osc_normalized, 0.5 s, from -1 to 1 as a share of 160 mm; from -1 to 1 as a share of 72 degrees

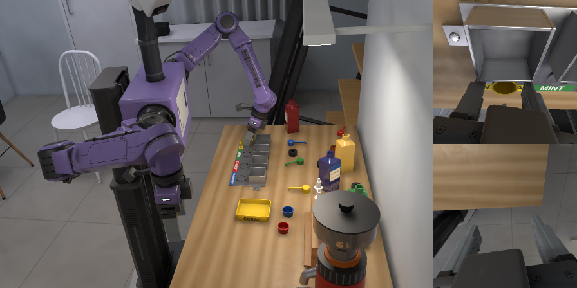R 186 -594 293, 0 0 -100, 1 -100 0, 76. L 351 216 27, -37 2 -93, -26 -96 8, 54. Base. Camera 370 -1279 905, -9 86 -51, 99 5 -10

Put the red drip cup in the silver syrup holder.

[0.359, 0.365, -0.285, -0.001, 0.002, 0.248, -0.15, 0.296, 0.184, 0.451, 0.016, -0.042, 0.007, -0.15, 0.000, 0.000, 0.000]
